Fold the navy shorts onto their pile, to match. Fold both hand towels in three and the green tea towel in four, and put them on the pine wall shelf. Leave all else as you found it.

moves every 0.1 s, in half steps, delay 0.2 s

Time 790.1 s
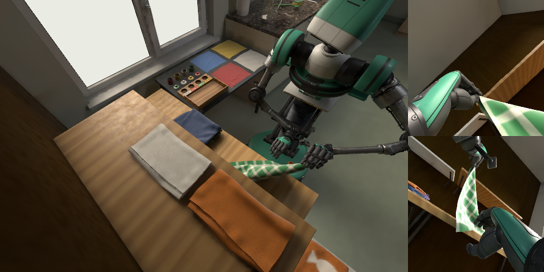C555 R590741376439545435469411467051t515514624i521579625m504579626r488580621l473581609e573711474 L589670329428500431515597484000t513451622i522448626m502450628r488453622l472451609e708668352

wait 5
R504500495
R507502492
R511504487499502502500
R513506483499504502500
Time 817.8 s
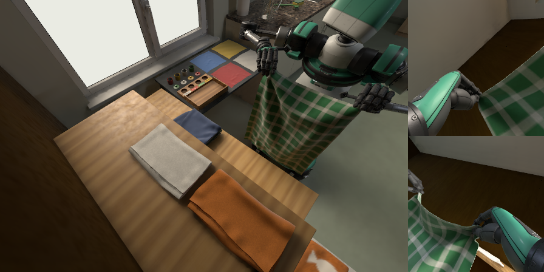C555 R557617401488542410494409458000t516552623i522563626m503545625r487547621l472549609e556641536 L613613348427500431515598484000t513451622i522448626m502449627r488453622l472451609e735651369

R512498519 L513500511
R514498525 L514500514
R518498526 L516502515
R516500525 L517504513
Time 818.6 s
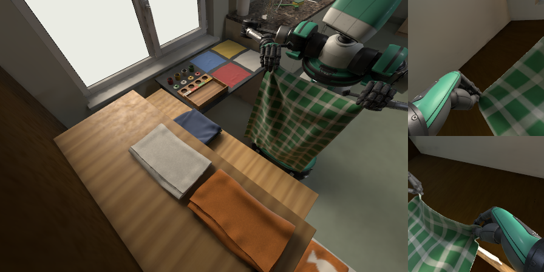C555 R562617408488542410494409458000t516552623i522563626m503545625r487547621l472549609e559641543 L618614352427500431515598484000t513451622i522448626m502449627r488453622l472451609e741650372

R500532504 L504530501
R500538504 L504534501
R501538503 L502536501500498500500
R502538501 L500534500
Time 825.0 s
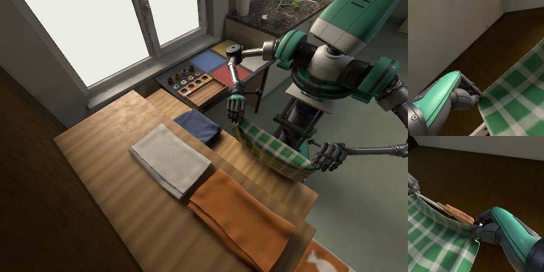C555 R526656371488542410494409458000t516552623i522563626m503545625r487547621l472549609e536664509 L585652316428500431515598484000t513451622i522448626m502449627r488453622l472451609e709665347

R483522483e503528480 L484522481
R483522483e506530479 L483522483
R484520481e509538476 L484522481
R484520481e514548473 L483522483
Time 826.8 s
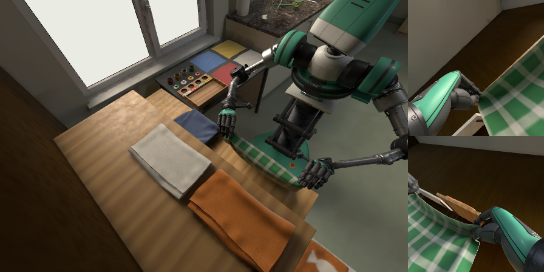C555 R518667362488542410495409458000t516552623i522563626m503545624r487547621l472549609e544688495 L577663307428500431515598484000t513451622i522448626m502449627r488453622l472451609e698671346

R496502494 L496504494
R489504489 L491506490
R486508486500502500500 L486506486
R482508485 L483508483
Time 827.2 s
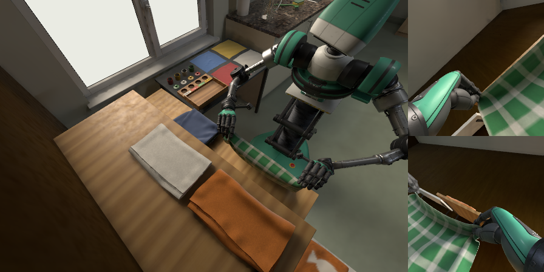C555 R517667361488542410495409458000t516552623i522563626m503545624r487547621l472549609e545690493 L577663307427500431515598484000t513451622i522448626m502449627r488453622l472451609e697671346

R481510482 L481510482e477500498
R480512480 L482510480e475498497
R480512480 L482510480
R480510480 L482512478
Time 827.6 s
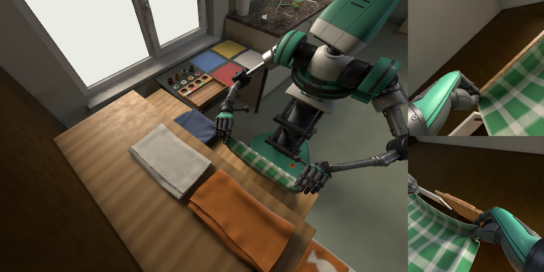C555 R514669358488542410494409458000t516552623i522563626m503545624r487547621l472549609e548693486 L573665303427500431515598484000t513451622i522448626m502449627r488453622l472451609e693672345

R479508482 L482510480
R479510482 L482508480
R480510480498502499500 L482510480
R480510480 L482510480
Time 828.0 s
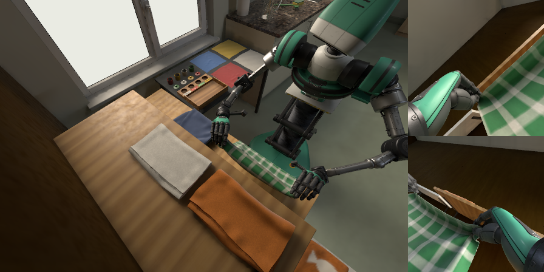C555 R509672353488542410494409458000t516552623i522563626m503545624r487547621l472549609e551695479 L569668298427500431515598484000t513451622i522448626m502449627r488453622l472451609e688673345

R480510480 L482510480
R479510482 L482508480
R479510482 L482508480
R480510480 L482508480
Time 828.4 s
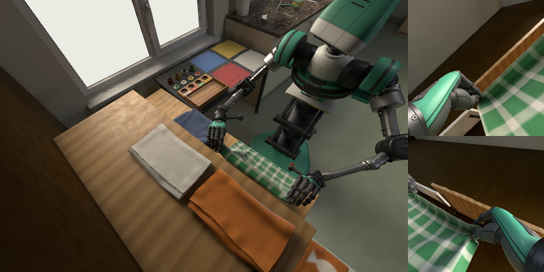C555 R506674349488542410494409459000t516552623i522563626m503545625r487547621l472549609e553696472 L565670295427500431515597484000t513451622i522448626m502449627r488453622l472451609e682674345

R480508480 L482510480
R483508483 L484510481
R484506485 L485508484
R490506488 L490504488
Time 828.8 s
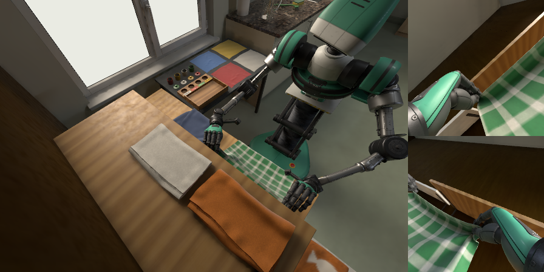C555 R502676345488542410494409459000t516552623i522563626m503545625r487547621l472549609e554694465 L562672290427500431515598484000t513451622i522448626m502449627r488453622l472451609e676674346

R493504491 L492502493
L497500497
hold
hold
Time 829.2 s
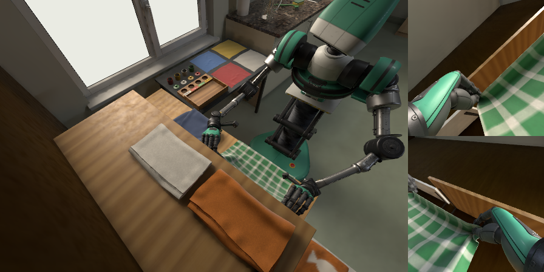C555 R500677342488542410494409459000t516552623i522563626m503545625r487547621l472549609e554693462 L559673288427500431515597484000t513451622i522448626m502449627r488453622l472451609e673674347

hold
L500500500
hold
hold
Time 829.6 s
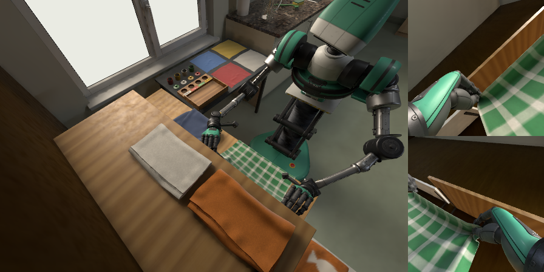C555 R500677342488542410494409459000t516552623i522563626m503545625r487547621l472549609e554693462 L559673288428500431515597484000t513451622i522448626m502449627r488453622l472451609e673674347

hold
hold
R500498500
hold
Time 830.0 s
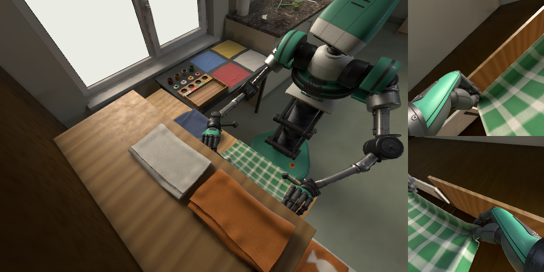C555 R500677342488542410494409459000t516552623i522563626m503545625r487547621l472549609e554693462 L559673288427500431515597484000t513451622i522448626m502449627r488453622l472451609e673674347

hold
R500498500
hold
hold
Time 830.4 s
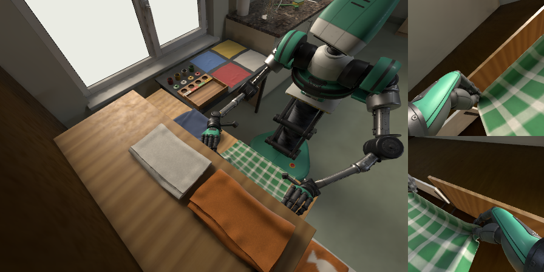C555 R500677342488542410494409459000t516552623i522563626m503545625r487547621l472549609e554693462 L559673288427500431515597484000t513451622i522448626m502449627r488453622l472451609e673674347

hold
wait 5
R498498499 L498498499
R497500497 L497498497
R494500493 L494500493
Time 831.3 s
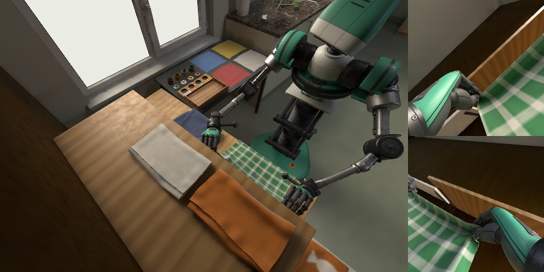C555 R500677342488542410494409459000t516552623i522563626m503545625r487547621l472549609e554692462 L559673288428500431515598484000t513451622i522448626m502449627r488453622l472451609e673674347

R492500493 L493502491
R489498489 L491500490
R487502489502500501500 L489500489
R487500489 L487500489
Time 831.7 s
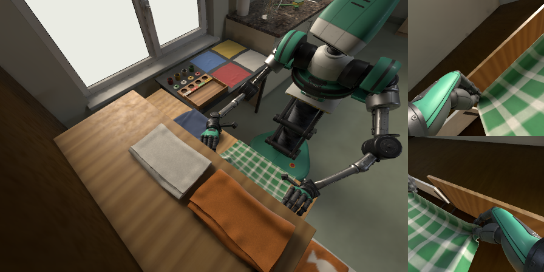C555 R499677341488542410494409459000t516552623i522563626m503545625r487547621l472549609e554691460 L558673286427500431515598484000t513451622i522448626m502449627r488453622l472451609e670674347

R489500489 L487500489500498500500
R491500490 L489500489
R491500490 L493500491
R492500493 L495500492
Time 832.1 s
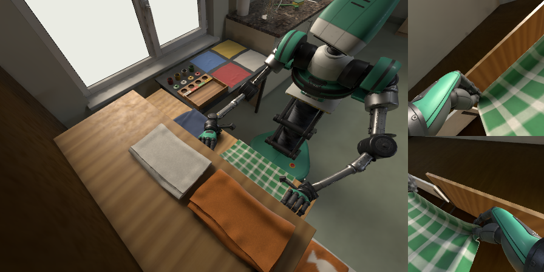C555 R496677339488542410494409458000t516552623i522563626m503545625r487547621l472549609e554688456 L555673284428500431515597484000t513451622i522448626m502449627r488453622l472451609e665673348

R496500494 L496500494
hold
hold
R499498502
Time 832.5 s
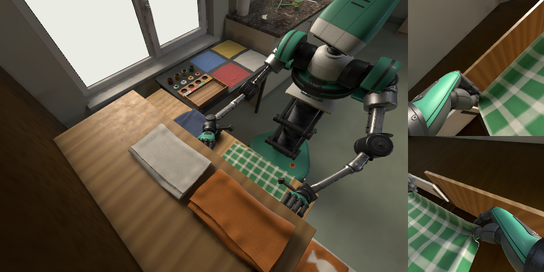C555 R495678337488542410494409458000t516552623i522563626m503545625r487547621l472549609e553686454 L554674282428500431515597484000t513451622i522448626m502449627r488453622l472451609e663673349

hold
hold
hold
hold
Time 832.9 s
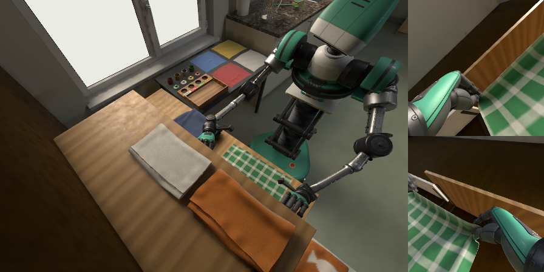C555 R495678337488542410494409458000t516552623i522563626m503545625r487547621l472549609e553686454 L554674282428500431515597484000t513451622i522448626m502449627r488453622l472451609e663673349

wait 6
R500502500 L501504503
R499508502 L503508503503500499500
R501514503 L506516507
R500520504502500501500 L507520509503502499500
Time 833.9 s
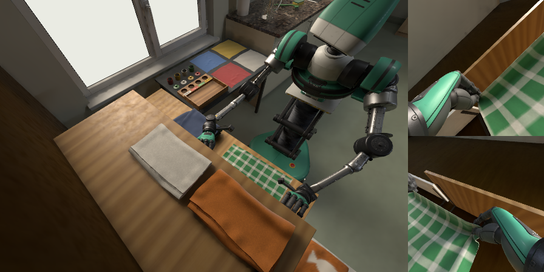C555 R495678337488542410494409458000t516552623i522563626m503545625r487547621l472549609e554686454 L554674283428500431515597484000t513451622i522448626m502449627r488453622l472451609e664674349

R502522505 L510524514503502497500
R504524508502500501500 L511522515
R507520509503500499500 L515520516503500497500
R508514512 L516518519504500495500
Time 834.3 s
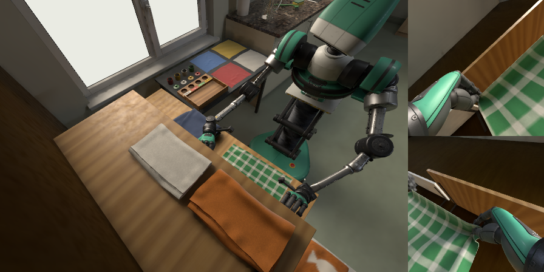C555 R495683338488543411495410457000t516552623i522563626m503545625r487547621l472549609e554688455 L556679285428503431517598486000t513451622i522448626m502449627r488453622l472451609e667675349

R513510516503498499500 L518512522504500495500
R518510520504498501500 L519510524506500496500
R521510523 L521508525506500496500
R522508525503500499500 L523508524504500495500
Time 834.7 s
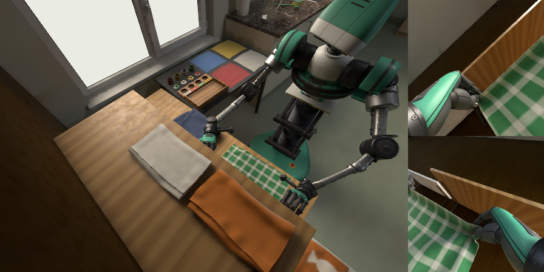C555 R497685340488545411494411456000t516552623i522563626m503545625r487547621l472549609e555691459 L559682289428507431520597489000t513451622i522448626m502449627r488453622l472451609e674677348

R525508524503498499500e506526534 L522510525504502495500
R523508524 L522510525504502495500e534496494
R521510523503498499500 L521512525506500496500
R519510522 L519510522504500495500
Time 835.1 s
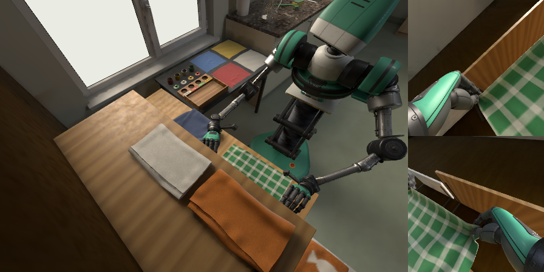C555 R502688345489547412494412454000t516552623i522563626m503545625r487547621l472549609e556697466 L564684294428512432523597492000t513451622i522448626m502449627r488453622l472451609e682677347

R518512522503500499500 L519512522504500495500
R520512520504500501500 L521512523503500497500
R520512520504498501500 L521514523505500498500
R519512522503498499500 L519514522506500496500
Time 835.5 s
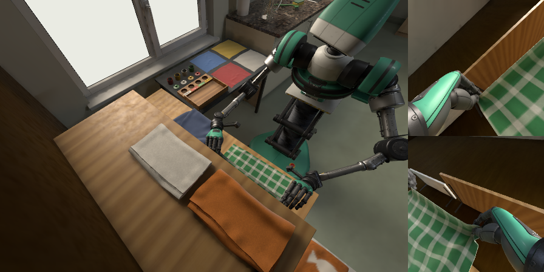C555 R505690350489548413494412452000t516552623i522563626m503545625r487547621l472549609e556699473 L568687298428516432526596495000t513451622i522448626m502449627r488453622l472451609e688677347

R518512520503498499500 L519514522504500495500
R518514520 L519514522504500495500
R518514520503500499500 L519514522503500497500
R518514520503500499500 L519516522506500496500
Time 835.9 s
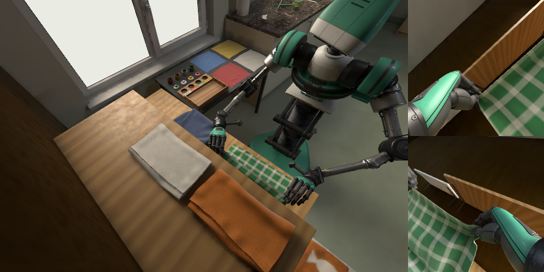C555 R509693354490550414494414450000t516552623i522563626m503545625r487547621l472549609e557701479 L572690303429520433529596499000t513451622i522448626m502449627r488453622l472451609e693677348

R518514520504498500500 L519516522504500495500
R518516520 L518514522504500495500
R518516520 L518516520504500495500
R516516519502500501500 L518516520506500496500
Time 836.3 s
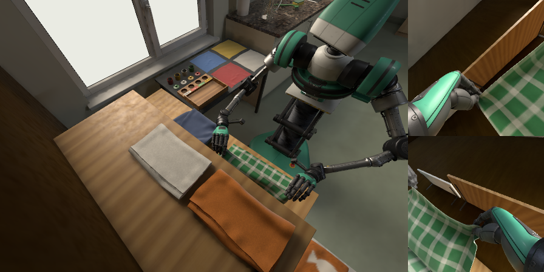C555 R512696358490552415494415448000t516552623i522563626m503545625r487547621l472549609e557702485 L576694308430525433532595502000t513451622i522448626m502449627r488453622l472451609e697677348

R516516519504500500500 L518518520506500496500
R516518519e511508521 L518520522
R517518517503498499500 L518520522503500497500
R517520517 L518520520504500495500e515492501
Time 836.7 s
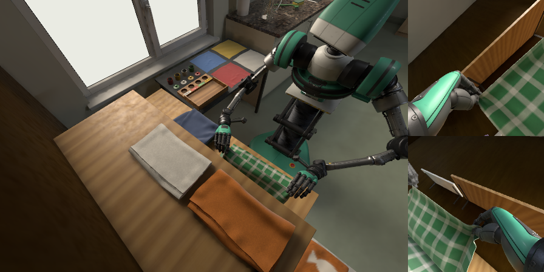C555 R516700362490554416494416446000t516552623i522563626m503545625r487547621l472549609e559704490 L579697312431529434535594505000t513451622i522448626m502449628r488453622l472451609e701677349

R513516516502500501500 L515518516504500495500
R511516515502500501500 L512514513503500497500
R509512510 L510514512503500497500
R508508507503498499500 L507508509503500497500
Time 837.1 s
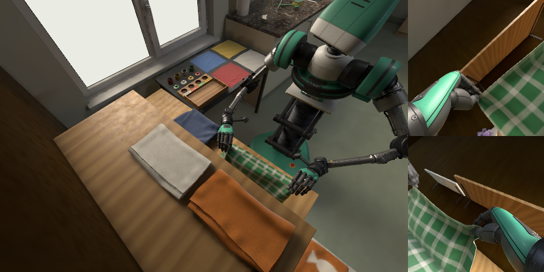C555 R519704366490555417494417445000t516552623i522563626m503545625r487547621l472549609e562705493 L583702316431533435537593508000t513451622i522448626m502449628r488453622l472451609e704677350

hold
hold
R500500500 L500500500
hold
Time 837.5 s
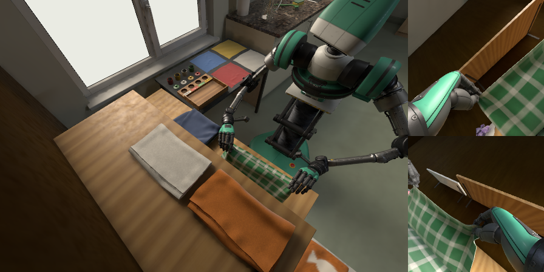C555 R520705367491556418494417444000t516552623i522563626m503545625r487547621l472549609e562705495 L584703317432535436538592509000t513451622i522448626m502449628r488453622l472451609e705676350

R500500500
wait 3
L500496500
L499494502
L499490502
L499488502
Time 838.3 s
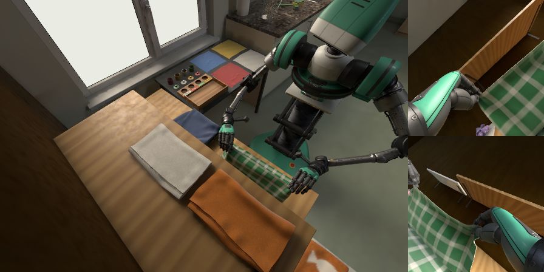C555 R520705367491556418494417444000t516552623i522563626m503545625r487547621l472549609e562705495 L584703317432535436538592509000t513451622i522448626m502449628r488453622l472451609e705676350

L497484501
L497482501
L498480499
L500480500
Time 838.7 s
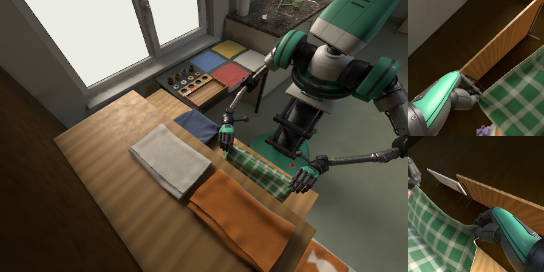C555 R520705367491556418494417444000t516552623i522563626m503545625r487547621l472549609e562705495 L584700317432535436538592509000t513451622i522448626m502449628r488453622l472451609e705676350

L499480502
L499482502
L497484501
L497482501
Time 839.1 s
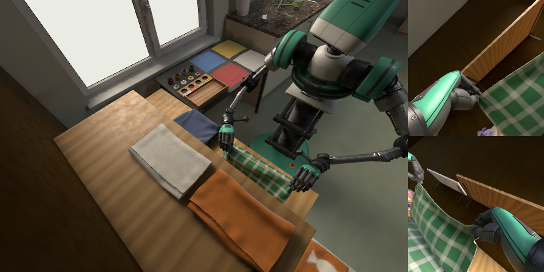C555 R520705367491556418494417444000t516553623i522563626m503545625r487547621l472549609e562705495 L583697318432535436538592509000t513451622i522448626m502449628r488453622l472451609e706674349

L497484501
L499484502
L499488502
L500490500
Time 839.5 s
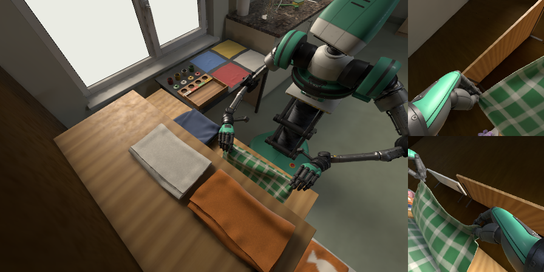C555 R520705367491556418494417444000t516553623i522563626m503545625r487547621l472549609e562705495 L583694318432535436538592509000t513451622i522448626m502449628r488453622l472451609e706674349

hold
L500498500
hold
hold
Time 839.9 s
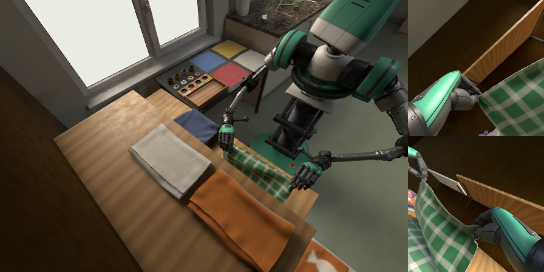C555 R520705367491556418494417444000t516553623i522563626m503545625r487547621l472549609e562705495 L583692318432535436538592509000t513451622i522448626m502449628r488453622l472451609e706673349

hold
L500500500503500499500
hold
R500498500 L500498500500500500500
R497494497 L497498497
R494490493 L494498493
R489486489 L489496489
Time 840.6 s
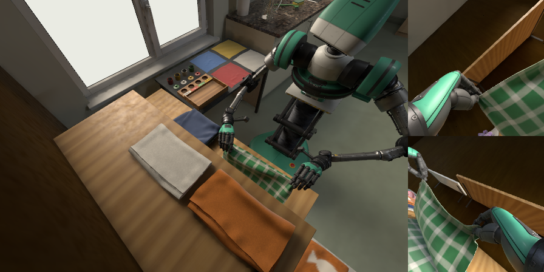C555 R520705367491556418494417444000t516553623i522563626m503545625r487547621l472549609e561705495 L582692317432535436539592510000t513451622i522448626m502449628r488453622l472451609e706673349

R486482486497500501500 L487494484
R482478485 L485492482
R481478482 L484492479
R481478482 L482490478
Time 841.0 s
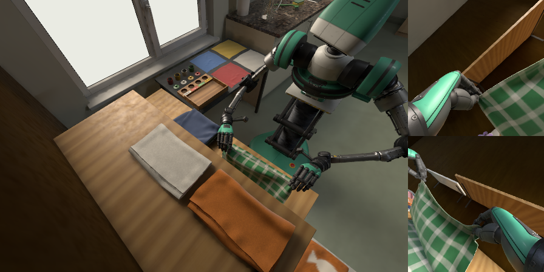C555 R518702364491555417495417445000t516553623i522563626m503545625r487547621l472549609e559704491 L580691315432535436539592509000t513451622i522448626m502449628r488453622l472451609e704674348

R482478480 L481490478e481496493
R482476480 L483490477e481494493
R480478480498500499500 L483490477
R480476480 L482488478
